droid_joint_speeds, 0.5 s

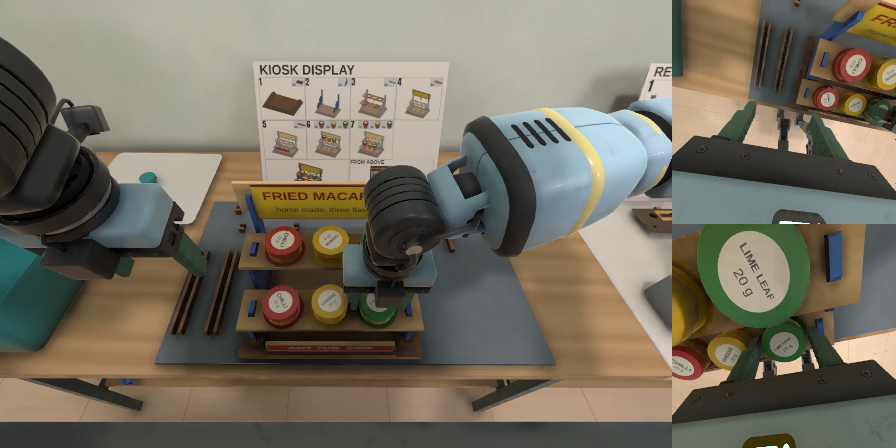R joints 123 24 -108 121 -91 73 -84, 375 -65 98, 2 0 -100, 0 -100 0, 63. L joints 150 52 -108 139 103 -80 83, 352 198 239, 18 0 -98, 0 -100 0, 74. Torso joints 434. Base. Head 0 50. Camera 176 0 520, 64 0 -77, 0 -100 0

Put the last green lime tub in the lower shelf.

[0.25, 0.18, 0.14, 0.18, 0.20, 0.12, -0.03, 0.32, -0.01, 0.00, 0.00, 0.00, -0.01, 0.00, 0.00, 0.33, 0.002, 0.000, 0.000, 0.000, 0.00, 0.00]
